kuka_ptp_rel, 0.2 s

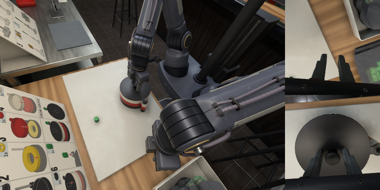R joints -14 29 16 109 -30 58 47, 396 -74 109, 0 0 -100, -1 100 0, 40. L joints -5 26 -1 80 -20 76 -18, 508 244 201, 0 0 -100, 46 89 0, 22. Torso joints 478. Base. Camera 641 274 631, -38 -44 -81, -86 49 13

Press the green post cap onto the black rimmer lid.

R: PTP_REL {A1 -0.19, A2 -0.52, A3 0.23, A4 -0.31, A5 0.42, A6 0.83, A7 -0.16}
L: PTP_REL {A1 0.00, A2 -0.03, A3 0.00, A4 0.05, A5 0.00, A6 -0.02, A7 0.00}
